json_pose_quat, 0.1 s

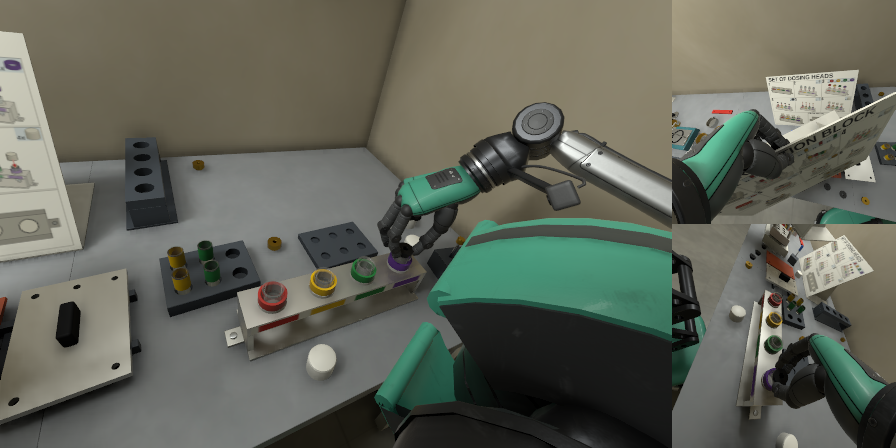R 229 -422 103, 0 0 -100, 73 68 0, 19, tips 15 29 124, 24 63 125, 7 63 126, -10 43 56, -22 42 51. L 490 179 448, -11 -33 -94, -99 -8 14, 0, tips 15 -37 124, 21 -48 125, 5 -49 123, -12 -48 121, -28 -49 109. Base. Head -52 32. Camera 157 -71 393, 39 -67 -63, -77 -62 18
{"right": {"position": [0.229, -0.422, 0.103], "rotation": [0.002, -0.399, -0.917, -0.002], "gripper": 0.019, "thumb": [0.015, 0.029, 0.124], "index": [0.024, 0.063, 0.125], "middle": [0.007, 0.063, 0.126], "ring": [-0.010, 0.043, 0.056], "little": [-0.022, 0.042, 0.051]}, "left": {"position": [0.490, 0.179, 0.448], "rotation": [0.161, 0.731, -0.659, 0.070], "gripper": 0.000, "thumb": [0.015, -0.037, 0.124], "index": [0.021, -0.048, 0.125], "middle": [0.005, -0.049, 0.123], "ring": [-0.012, -0.048, 0.121], "little": [-0.028, -0.049, 0.109]}, "base": [0.000, 0.000, 0.000], "head": [-0.906, 0.552]}

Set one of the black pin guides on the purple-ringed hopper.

{"right": {"position": [0.229, -0.422, 0.100], "gripper": 0.005, "thumb": [0.017, 0.041, 0.121], "index": [0.023, 0.056, 0.123], "middle": [0.007, 0.058, 0.124]}, "left": {"position": [0.490, 0.179, 0.449], "thumb": [0.021, -0.075, 0.103], "index": [0.018, -0.017, 0.105], "middle": [0.004, -0.044, 0.121], "ring": [-0.011, -0.044, 0.119]}}
